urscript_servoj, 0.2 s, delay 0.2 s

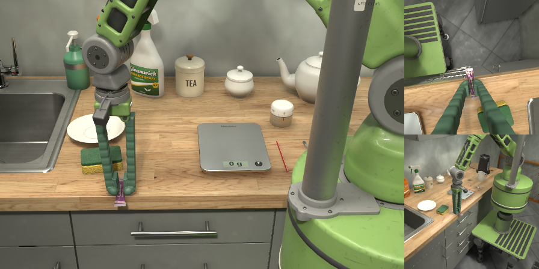R joints -65 43 107 -1 30 68, 297 484 21, 1 -1 -100, 1 100 -1, 9. Torso joints 103. Camera -600 359 707, 85 -5 -53, -4 -100 2
servoj([-1.1424, 0.7527, 1.8730, -0.0259, 0.5253, 1.1790])
rq_move(238)
set_torso([0.103])

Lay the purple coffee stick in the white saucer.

servoj([-1.1483, 0.7559, 1.8689, -0.0114, 0.5183, 1.1538])
rq_move(233)
